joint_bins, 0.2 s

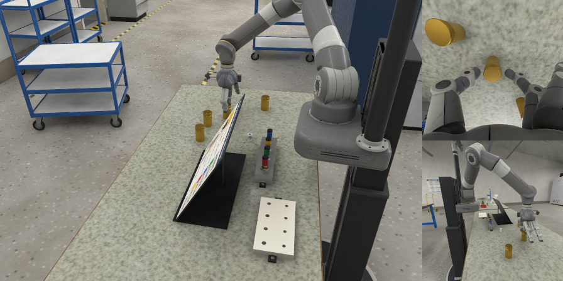R joints 70 52 47 99 -64 60 69, 517 -330 74, 0 0 -100, 6 -100 0, 53, tips 0 -39 175, 30 125 157, 0 37 178, -30 125 157. Torso joints 857. Base. Camera 113 1167 854, 26 -80 -54, -95 -30 -2

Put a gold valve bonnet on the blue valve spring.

128 129 127 128 128 127 128 88 128 128 128 128 128 128 128 128 128 128 128 128 128 128 128 128
